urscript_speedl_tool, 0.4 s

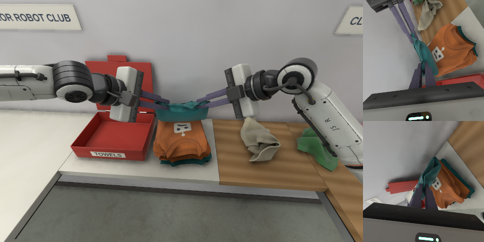R 68 287 431, -64 59 50, 25 77 -58, 9. L -57 287 424, 57 59 58, -18 77 -61, 10. Base. Head 0 40. Camera 1249, 0 64 76, 100 0 0

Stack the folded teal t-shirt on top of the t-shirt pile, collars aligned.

speedl(in_tool([-0.022, 0.074, -0.001, 0.12, 0.03, -0.10]), a=5) # right
rq_move(244) # right
speedl(in_tool([0.022, 0.073, -0.002, 0.11, -0.03, 0.09]), a=5) # left
rq_move(245) # left
set_base([0.000, 0.000, 0.000])
set_head([0.00, 0.00])
